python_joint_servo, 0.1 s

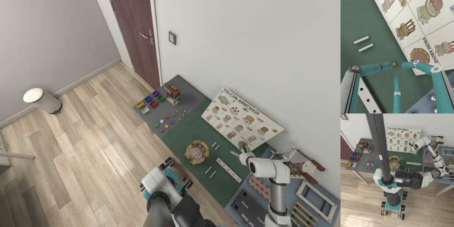R joints 55 50 -34 119 -115 98 -74, 546 -164 902, 38 18 -91, 53 -84 6, 26, tips 0 -20 200, 17 10 200, -16 10 200. Torso joints 269. Base. Camera 113 37 1773, 30 33 -89, 74 -68 -1
arm.servo_j([0.962, 0.870, -0.591, 2.082, -2.014, 1.712, -1.293])
arm.gripper.move(0.026)
arm.move_thumb(0.000, -0.020, 0.200)
arm.move_index(0.017, 0.010, 0.200)
arm.move_middle(-0.016, 0.010, 0.200)
torso.move(0.269)
base.move(0.000, 0.000, 0.000)

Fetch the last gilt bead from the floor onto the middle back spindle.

arm.servo_j([1.119, 0.769, -0.728, 1.906, -1.965, 1.867, -1.181])
arm.move_middle(-0.017, 0.010, 0.200)
